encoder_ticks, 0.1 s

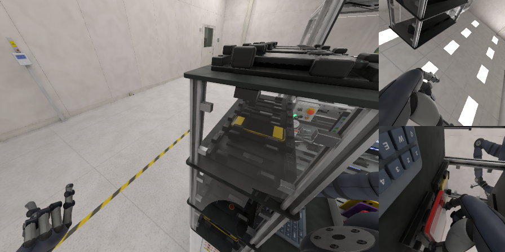R joints 27 91 -84 94 -3 54 -27, 325 -397 52, 70 39 -60, -48 87 0, 44, tips 15 13 125, 16 98 125, 6 45 62, -10 43 56, -22 42 51. L joints -27 14 14 129 -24 44 -28, 405 244 351, 83 11 55, 14 91 -39, 72, tips 15 12 123, 15 -106 123, 6 -44 74, -10 -41 66, -22 -39 59. Torso joints 800. Base. Head -20 34. Camera 133 -31 680, 77 -28 -57, -34 -94 0
2355,3088,1096,3121,2019,2663,1743,44,15,13,125,16,98,125,6,45,62,-10,43,56,-22,42,51,1746,2207,2203,3515,1774,2553,1724,72,15,12,123,15,-106,123,6,-44,74,-10,-41,66,-22,-39,59,800,0,0,2048,1819,2440

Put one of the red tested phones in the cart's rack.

2373,3058,1121,3129,1984,2629,1801,29,16,35,121,16,75,127,6,45,62,-11,42,56,-22,42,50,1746,2207,2204,3515,1774,2554,1724,72,15,12,123,15,-106,123,6,-44,73,-10,-40,65,-21,-39,59,800,0,0,2048,1819,2440
